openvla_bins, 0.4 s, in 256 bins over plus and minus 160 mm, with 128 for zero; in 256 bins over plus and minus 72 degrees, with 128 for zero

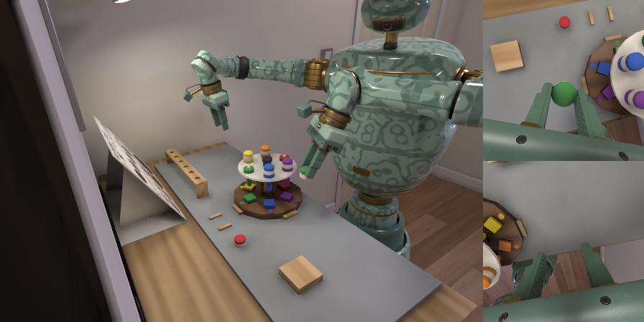R -71 -129 1028, 21 83 52, -54 -35 77, 46. L 163 19 709, -35 86 38, -10 -43 90, 30. Base. Camera 550, -5 -89 -45

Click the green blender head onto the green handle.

123 126 132 128 128 128 106 74 106 174 129 140 135 46 128 128 128
